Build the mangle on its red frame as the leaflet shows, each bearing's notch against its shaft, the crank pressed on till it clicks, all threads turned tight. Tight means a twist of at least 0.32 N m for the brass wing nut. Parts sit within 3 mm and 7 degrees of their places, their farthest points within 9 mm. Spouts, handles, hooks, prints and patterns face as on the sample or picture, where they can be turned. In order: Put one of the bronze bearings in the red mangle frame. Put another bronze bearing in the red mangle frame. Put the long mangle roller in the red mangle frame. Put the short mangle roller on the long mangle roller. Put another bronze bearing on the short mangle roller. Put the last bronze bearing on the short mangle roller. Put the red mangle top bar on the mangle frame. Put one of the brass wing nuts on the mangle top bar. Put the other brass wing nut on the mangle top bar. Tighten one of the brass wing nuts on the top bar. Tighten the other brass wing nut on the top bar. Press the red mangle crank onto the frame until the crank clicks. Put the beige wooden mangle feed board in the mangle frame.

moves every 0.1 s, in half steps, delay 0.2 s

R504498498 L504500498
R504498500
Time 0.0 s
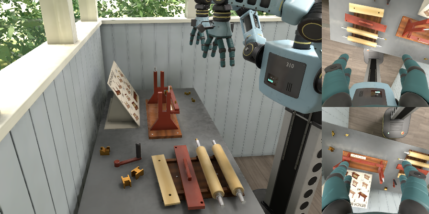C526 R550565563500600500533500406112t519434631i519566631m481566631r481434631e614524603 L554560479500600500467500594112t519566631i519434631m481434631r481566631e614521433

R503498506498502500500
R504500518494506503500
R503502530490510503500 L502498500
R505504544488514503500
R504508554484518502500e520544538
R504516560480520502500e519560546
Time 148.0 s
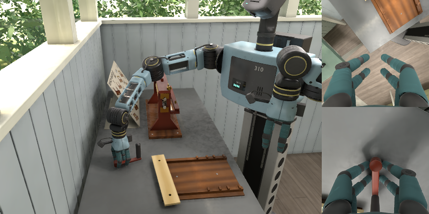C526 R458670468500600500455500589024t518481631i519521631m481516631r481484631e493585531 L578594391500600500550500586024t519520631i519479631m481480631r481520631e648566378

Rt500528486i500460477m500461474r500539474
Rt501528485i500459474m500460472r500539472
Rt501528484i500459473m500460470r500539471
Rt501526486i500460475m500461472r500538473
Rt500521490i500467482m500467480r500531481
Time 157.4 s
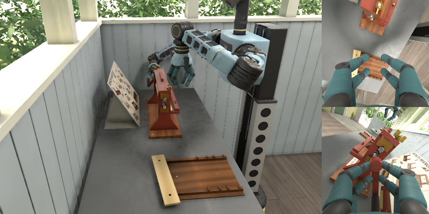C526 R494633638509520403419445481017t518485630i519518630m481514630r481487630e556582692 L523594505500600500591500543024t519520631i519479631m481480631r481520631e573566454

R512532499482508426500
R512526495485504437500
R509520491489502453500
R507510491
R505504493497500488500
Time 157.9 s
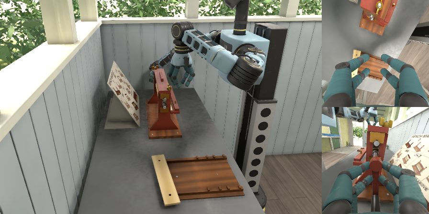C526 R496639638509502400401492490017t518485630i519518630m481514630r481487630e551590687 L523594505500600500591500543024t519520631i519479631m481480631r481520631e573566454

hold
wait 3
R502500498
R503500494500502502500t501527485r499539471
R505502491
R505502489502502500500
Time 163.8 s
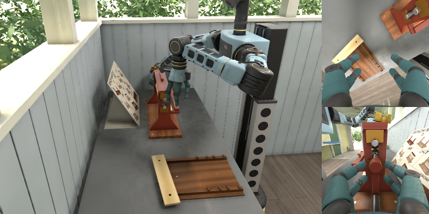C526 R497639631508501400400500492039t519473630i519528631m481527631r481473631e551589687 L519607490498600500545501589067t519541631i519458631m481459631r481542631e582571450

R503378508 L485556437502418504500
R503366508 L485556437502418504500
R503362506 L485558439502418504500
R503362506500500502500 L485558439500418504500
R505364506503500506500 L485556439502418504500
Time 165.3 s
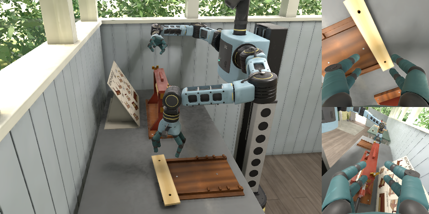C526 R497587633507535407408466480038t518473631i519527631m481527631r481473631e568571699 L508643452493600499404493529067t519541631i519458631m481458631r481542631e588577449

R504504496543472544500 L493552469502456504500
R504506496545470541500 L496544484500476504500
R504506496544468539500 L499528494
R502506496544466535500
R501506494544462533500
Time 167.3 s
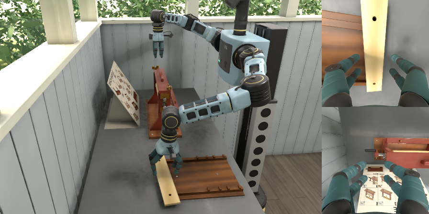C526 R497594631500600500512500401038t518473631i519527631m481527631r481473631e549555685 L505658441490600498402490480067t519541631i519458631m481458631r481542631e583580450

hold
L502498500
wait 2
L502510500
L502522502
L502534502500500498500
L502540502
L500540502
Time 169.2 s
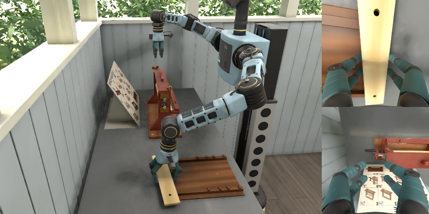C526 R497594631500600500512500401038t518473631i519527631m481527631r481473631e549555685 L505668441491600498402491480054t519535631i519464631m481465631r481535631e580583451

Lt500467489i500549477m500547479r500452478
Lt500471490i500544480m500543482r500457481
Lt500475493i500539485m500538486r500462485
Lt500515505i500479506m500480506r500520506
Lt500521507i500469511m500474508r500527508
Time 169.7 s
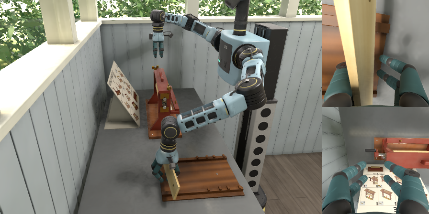C526 R497594631500600500512500401038t518473631i519527631m481527631r481473631e549555685 L505668441491600498402491480000t519510624i519498621m481494623r481505623e580583451

Lt500518505
Lm500488502r500512502
hold
Lm500498500
hold
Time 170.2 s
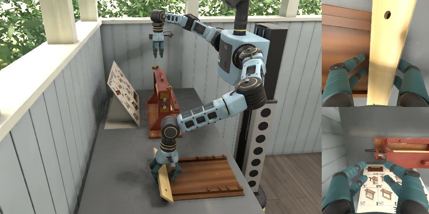C526 R497594631500600500512500401038t518473631i519527631m481527631r481473631e549555685 L505668441491600498402491480046t519532631i519470631m481469631r481530631e580583451

hold
Lt500508500i500492500m500492500r500509500
Lt500510500i500490500m500490500r500513500
Li500491500
Lr500506500
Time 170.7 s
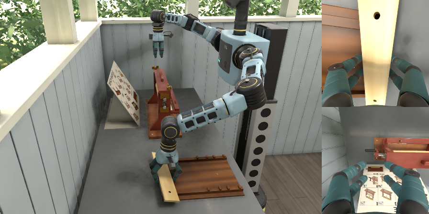C526 R497594631500600500512500401038t518473631i519527631m481527631r481473631e549555685 L505668441491600498402491480055t519536631i519465631m481465631r481536631e580583451

Lr500501500
Lr500499500
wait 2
L500498504500500498500
L501496508502502496500
L499496512501502494500
L499496512
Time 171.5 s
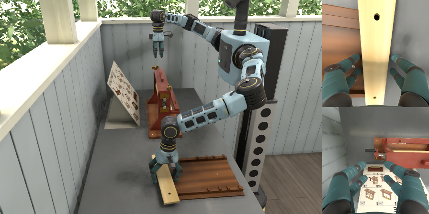C526 R497594631500600500512500401038t518473631i519527631m481527631r481473631e549555685 L505668442492600498402492480067t519542631i519458631m481458631r481543631e580583451

L499496508502500496500
hold
hold
Lt500495500i500506500m500505500r500494500
Lt500490500i500510500r500489500
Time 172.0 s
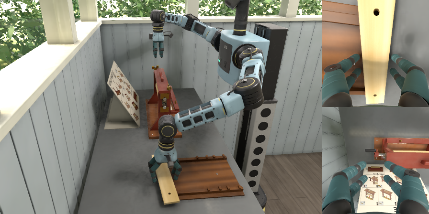C526 R497594631500600500512500401038t518473631i519527631m481527631r481473631e549555685 L504667443495600499402495481067t519542631i519458631m481458631r481543631e578584452

Lt500495500i500505500m500505500
Lt500495500i500505500m500505500r500495500
Lt499500500i500501500m500505500r500499500
Li500501500m500505500
Lt500495499i500507499m500506499r500492499
Lt500490498i500514498m500513498r500484497
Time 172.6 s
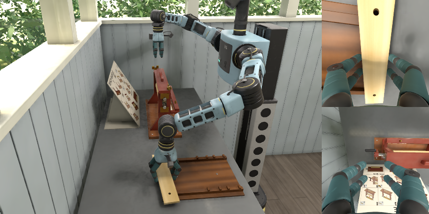C526 R497594631500600500512500401038t518473631i519527631m481527631r481473631e549555685 L504667443495600499402495481054t519535631i519464631m481464631r481535631e578584452

Lt500486497i500520496m500518496r500479495
L502498502t500488498
Lm500519496r500481496
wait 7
L502484502
L502470504
L508448517
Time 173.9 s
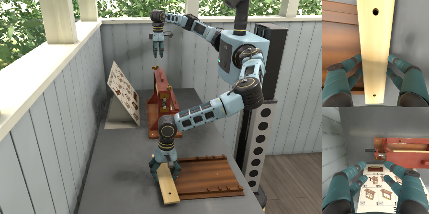C526 R497594631500600500512500401038t518473631i519527631m481527631r481473631e549555685 L504667443495600499402495481051t518533631i519466631m481466631r481532631e578584452

L518432534
L531422561500502502500
L541420582
L547420598500502500500
L550420605500502500500
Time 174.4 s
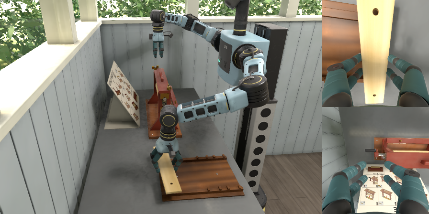C526 R497594631500600500512500401038t518473631i519527631m481527631r481473631e549555685 L506657448494600499402494481051t518533631i519466631m481466631r481532631e583580450

L550422607
L550422607500502500500
L550422607
L550422607502504500500
L550422605
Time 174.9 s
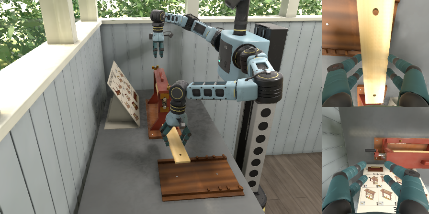C526 R497594631500600500512500401038t518473631i519527631m481527631r481473631e549555685 L516641469493600498402493482051t518533631i519466631m481465631r481532631e593576448

L552424605
L550424607
L548424609500502500500
L546428612500504500500
Re498500498 L543432616e427484516
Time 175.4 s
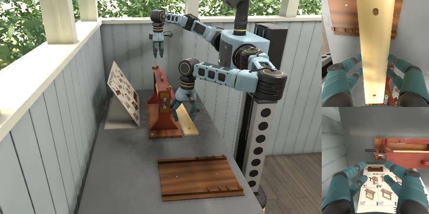C526 R497594631500600500512500401038t518473631i519527631m481527631r481473631e549555685 L526625491492600499402492484051t518532631i519466631m481465631r481532631e593574448

L537438621500504502500e408476524
L530444626
L524452628500502504500
L518460633501502506500
L511468636501504506500
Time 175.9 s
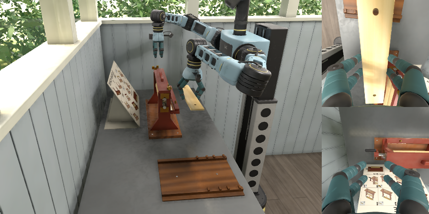C526 R497594631500600500512500401038t518473631i519527631m481527631r481473631e549555685 L534611515490600498401490486051t518532631i519466631m481466631r481532631e577570452

L505476638501504508500
L497486639501502508500
L493494640501502510500
L489502640501502512500e415472630
L489512638502504514500
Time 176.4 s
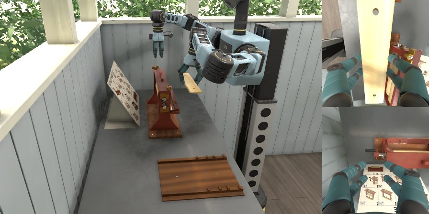C526 R497594631500600500512500401038t518473631i519527631m481527631r481473631e549555685 L536604543486599497402485488051t518532631i519466631m481466631r481532631e551564470

L488528634502504516500
L489548624500504518500
L492576591500502520500
L494600557500502522500i499520496m499519496r499481496
L489602525500502520500i499520496m499519496r499481496
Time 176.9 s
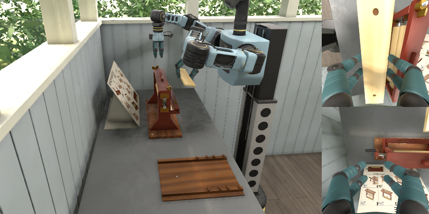C526 R497594631500600500512500401038t518473631i519527631m481527631r481473631e549555685 L532608571476597496403476490051t518532631i519466631m481466631r481532631e536560498

L479590506502504516500i499520496m499519496r499481496
L464570498501502512500i499520496m499519496r499481496
L453554495i499520496m499519496r499481496
L453538495i499520496m499519496r499481496
L459524494i499520496m499519496r499481496
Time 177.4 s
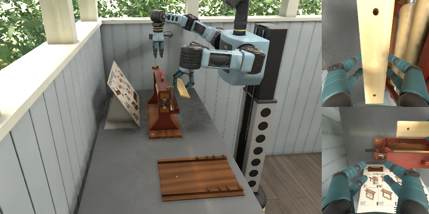C526 R497594631500600500512500401038t518473631i519527631m481527631r481473631e549555685 L528627578464593496407464491051t518532631i519466631m481466631r481532631e533566506

L473512495i499520496m499519496r499481496
Li499520496m499519496r499481496
Li498520496m498519496r498481496
Li498520496m498519496r498481496
Li498520496m498519496r498481496
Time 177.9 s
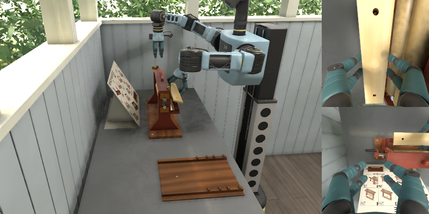C526 R497594631500600500512500401038t518473631i519527631m481527631r481473631e549555685 L520632578463593496408463491051t518532631i519466631m481466631r481532631e533569505

Li498520496m498519496r498481496
Li498520496m498519496r498481496
Li498520496m498519496r498481496
L504500498i498520496m498519496r498481496
L504500496i498520496m498519496r498481496
Li498520496m498519496r498481496
Li498520496m498519496r498481496
Li498520496m498519496r498481496
Li498520496m498519496r498481496
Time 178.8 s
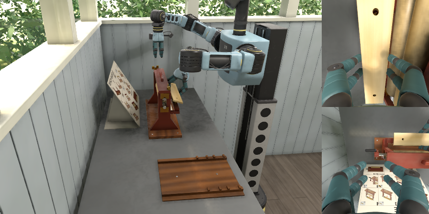C526 R497594631500600500512500401038t518473631i519527631m481527631r481473631e549555685 L520633577463593497408463491051t518532631i519466631m481466631r481532631e533569504

Li498520496m498519496r498481496
L502500498500500504500i498520496m498519496r498481496
L500502498499500512500i498520496m498519496r498481496
L498504498500500516500i498520496m498519496r498481496
L496504498500502516500i498520496m498519496r498481496
L498506496t501490499i498520496m498519496r498481496
L498508496500500500500i498520496m498519496r498481496
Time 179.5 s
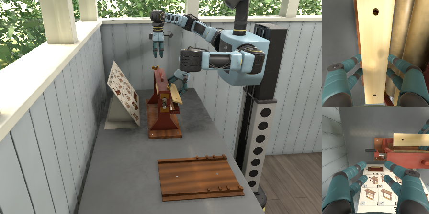C526 R497594631500600500512500401038t518473631i519527631m481527631r481473631e549555685 L520633577457590496410457491051t518532631i519466631m481466631r481532631e533569505

L498508496501500494500i498520496m498519496r498481496
L500508498501500490500i498520496m498519496r498481496
L500508498501500490500i498520496m498519496r498481496
L500510498501500490500i498520496m498519496r498481496
L500508498501500492500i498520496m498519496r498481496
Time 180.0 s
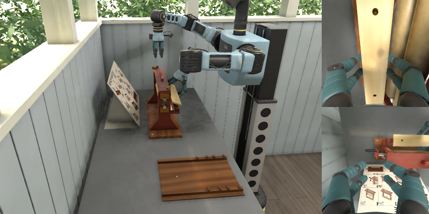C526 R497594631500600500512500401038t518473631i519527631m481527631r481473631e549555685 L519635577458591497410458492051t519532631i519466631m481466631r481532631e533570505

Li498520496m498519496r498481496
Li498520496m498519496r498481496
Li498520496m498519496r498481496
Li498520496m498518496r498481496
Li498520496m498518496r498481496
L502498498i498520496m498518496r498481496
Li498520496m498518496r498481496
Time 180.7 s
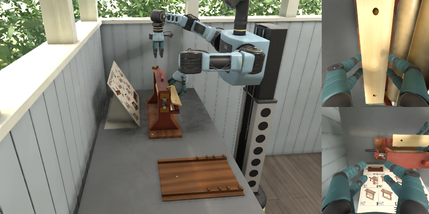C526 R497594631500600500512500401038t518473631i519527631m481527631r481473631e549555685 L519636577463593497408462491051t519533631i519466631m481466631r481532631e533571504

Li498520496m498518496r498481496
Li498520496m498519496r498481496
L502500498t500491499i498517497m498516497r498484497
Lt500496499i499507499m499507499r499493499
Lt500501500i500499500m500499500r500501500
Lt500503500i500497500m500497500r500503500
Lt500503500i500497500m500497500r500503500
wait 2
L504494500499500508500t500501500r500502500
L508488501498500516500t500501500m500501500
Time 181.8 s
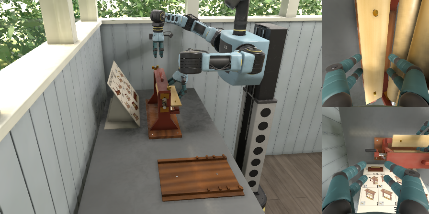C526 R497594631500600500512500401038t518473631i519527631m481527631r481473631e549555685 L519636577463593497408462491057t519536631i519462631m481462631r481536631e533571504

L518476502498500520500
L532462503498500518500i500501500
L551442505499500510500
L567424505500500498500t499501500
L575406506502500484500
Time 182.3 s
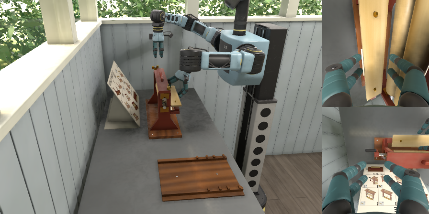C526 R497594631500600500512500401038t518473631i519527631m481527631r481473631e549555685 L521633578454589496412454492059t519537631i519462631m481463631r481537631e533568506

L575396506503500472500
L569398505502500466500e506466497
L561406504502500464500e510452495
L547424503503500470500e510456495
L534442502503500475500e508470495
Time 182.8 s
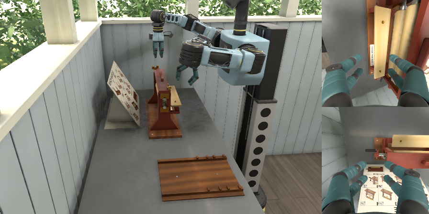C526 R497594631500600500512500401038t518473631i519527631m481527631r481473631e549555685 L535614579463593497407463491059t518538631i519463631m481463631r481537631e534562507

L522466502502500484500
L512484499
hold
hold
hold
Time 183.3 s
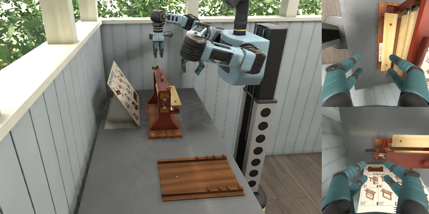C526 R497594631500600500512500401038t518473631i519527631m481527631r481473631e549555685 L542603580479598499403479491059t518538631i519463631m481463631r481537631e535556507

hold
hold
hold
hold
hold
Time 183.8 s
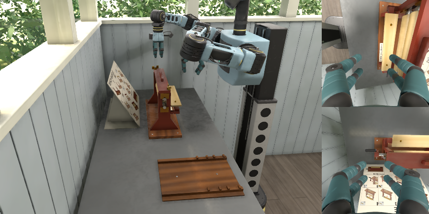C526 R497594631500600500512500401038t518473631i519527631m481527631r481473631e549555685 L542603579479598499403479491059t518538631i519463631m481463631r481537631e535556507

hold
hold
hold
hold
hold
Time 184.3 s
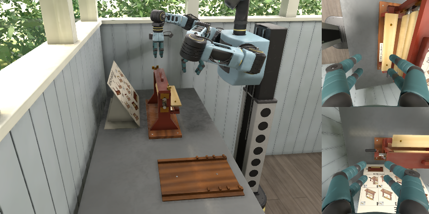C526 R497594631500600500512500401038t518473631i519527631m481527631r481473631e549555685 L542603579479598499403479491059t518538631i519463631m481463631r481537631e535556507

done
